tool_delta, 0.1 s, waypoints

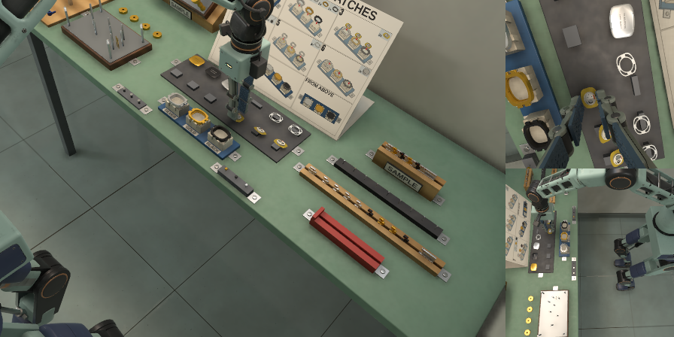R 46 751 776, -1 100 1, 67 0 74, 22. Base. Camera 1616, 8 78 62, 99 -11 0

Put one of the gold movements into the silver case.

R500501509500500501500 B500500500
